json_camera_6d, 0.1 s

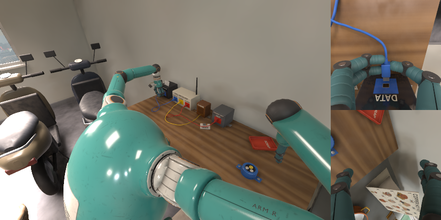R 451 125 512, 65 50 57, 70 -69 -20, 126, tips 0 -75 146, 12 74 147, -12 74 147. L -52 -118 1265, 9 84 54, -57 -40 72, 8, tips 0 14 129, 12 -9 130, -12 -13 131. Base. Camera 622, -8 -83 -55
{"right": {"position": [0.451, 0.125, 0.512], "rotation": [-0.291, -0.527, 0.799, 0.700, -0.686, -0.197], "gripper": 0.126, "thumb": [0.000, -0.075, 0.146], "index": [0.012, 0.074, 0.147], "middle": [-0.012, 0.074, 0.147]}, "left": {"position": [-0.052, -0.118, 1.265], "rotation": [-0.819, 0.370, -0.438, -0.566, -0.401, 0.720], "gripper": 0.008, "thumb": [0.000, 0.014, 0.129], "index": [0.012, -0.009, 0.130], "middle": [-0.012, -0.013, 0.131]}, "base": [0.000, 0.000, 0.000]}

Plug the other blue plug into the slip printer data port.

{"right": {"position": [0.451, 0.125, 0.512], "rotation": [-0.291, -0.527, 0.799, 0.700, -0.686, -0.197], "gripper": 0.126, "thumb": [0.000, -0.075, 0.146], "index": [0.012, 0.074, 0.147], "middle": [-0.012, 0.074, 0.147]}, "left": {"position": [-0.047, -0.119, 1.267], "rotation": [-0.819, 0.370, -0.438, -0.566, -0.402, 0.720], "gripper": 0.000, "thumb": [0.000, 0.000, 0.120], "index": [0.012, 0.001, 0.124], "middle": [-0.012, 0.001, 0.123]}, "base": [0.000, 0.000, 0.000]}
